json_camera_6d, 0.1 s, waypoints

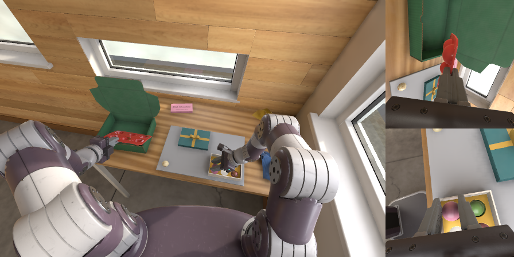R 108 187 888, -60 39 70, 19 -78 60, 31. L -344 52 772, 16 -30 94, 11 -94 -32, 2. Base. Camera 898, 0 -61 -80
{"right": {"position": [0.108, 0.187, 0.888], "rotation": [-0.778, -0.491, -0.391, 0.192, -0.779, 0.596], "gripper": 0.031}, "left": {"position": [-0.344, 0.052, 0.772], "rotation": [-0.981, -0.154, 0.117, 0.111, -0.943, -0.315], "gripper": 0.002}, "base": [0.000, 0.000, 0.000]}

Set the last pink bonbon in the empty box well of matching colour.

{"right": {"position": [0.109, 0.200, 0.907], "rotation": [-0.779, -0.491, -0.390, 0.192, -0.779, 0.597], "gripper": 0.028}, "left": {"position": [-0.344, 0.052, 0.772], "rotation": [-0.982, -0.149, 0.120, 0.104, -0.943, -0.317], "gripper": 0.000}, "base": [0.001, 0.000, 0.000]}
